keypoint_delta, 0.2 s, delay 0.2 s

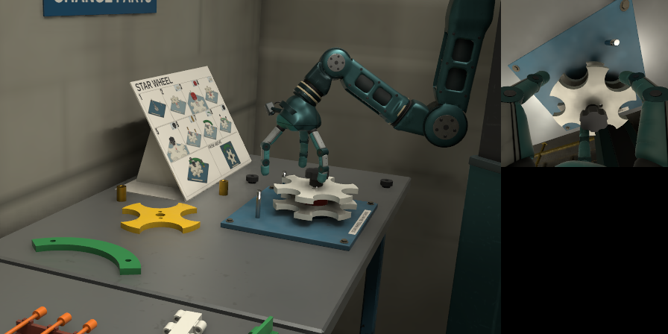R 119 379 1399, 0 100 0, 97 0 22, 124, tips 0 -68 152, 59 34 153, -65 37 151. Base. Camera 485, 1 26 97, 100 -5 0

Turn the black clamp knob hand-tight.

R473500522504501501494501498t500500500i499500500m507496502 B500500500
